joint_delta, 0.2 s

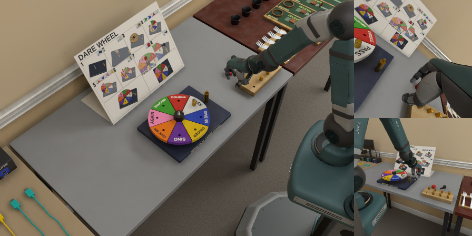R joints 25 13 138 -12 1, 472 -178 104, 8 -3 -100, 90 -43 8, 19, tips 15 23 125, 15 71 125, 7 43 74. Torso joints 566. Base. Camera 158 861 1224, 29 -55 -78, -88 -47 -1

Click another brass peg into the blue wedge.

R579502509488493501t500500500i500500500m500500500 B500500500
